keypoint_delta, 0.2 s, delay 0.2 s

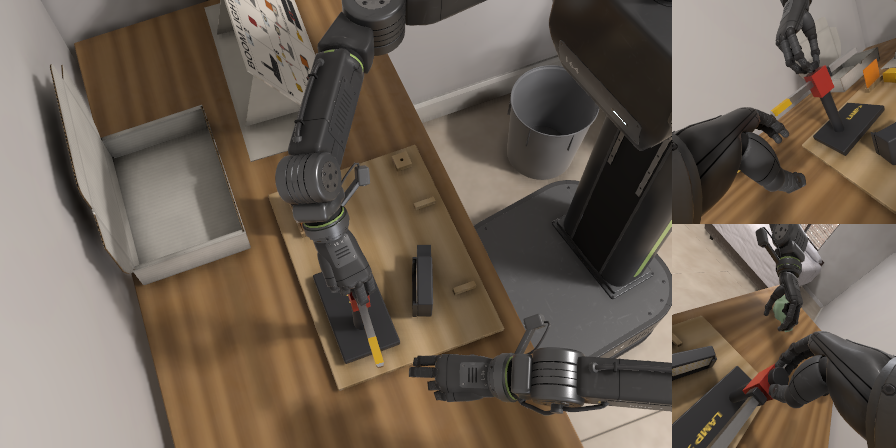R -49 1078 458, -1 100 2, 46 3 -89, 20, tips 12 23 104, 20 56 105, 5 56 104, -8 34 49, -18 33 44. L 70 1140 340, -31 92 24, 95 31 1, 52, tips 13 -7 104, 20 -71 105, 5 -72 105, -9 -34 55, -18 -33 50. Base. Camera 1289, -6 89 46, 100 7 0

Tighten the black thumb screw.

R500501503535500482472498509t501513496i499491498m500495498r500500499l500500499 L500500501496499499504502499t500500500i500500500m500500500r500500500l501500499 B500500500
